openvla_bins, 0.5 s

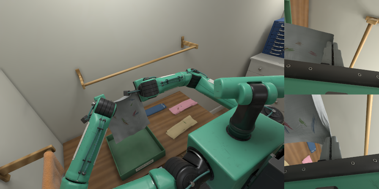R -32 -19 811, -32 3 95, -36 -93 -9, 2. L -212 60 752, -32 3 95, -37 -92 -10, 2. Base. Camera 1730, -13 -79 -60

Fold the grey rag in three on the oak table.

128 128 128 128 128 128 7 128 128 128 128 128 128 7 128 128 128
